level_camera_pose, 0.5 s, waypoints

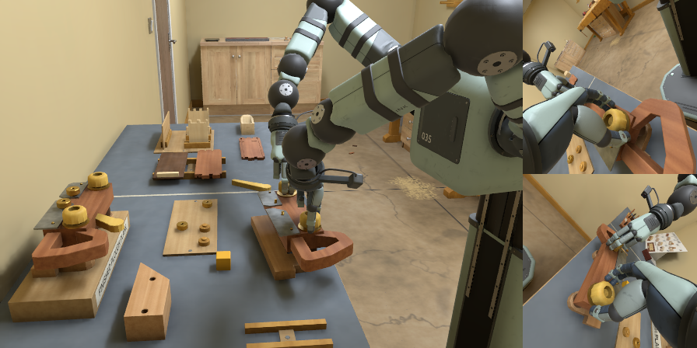R 59 388 912, 0 100 1, -4 1 -100, 48, tips 12 9 104, 20 69 105, 6 70 105, -9 34 55. L 97 395 759, 0 100 0, -17 0 -98, 48, tips 13 -9 105, 20 -69 105, 5 -70 105, -8 -33 55. Base. Camera 1357, 0 37 93, 100 0 0
R515597478500600501496501400048t500500500i500500500m500500500r500500500 L524599440500600500483500402048t500500500i500500500m500500500r500500500 B500500500

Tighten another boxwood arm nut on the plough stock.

R515597478499600501588501452048t499500500 L525599440501600500566500425048t501500500r500499500
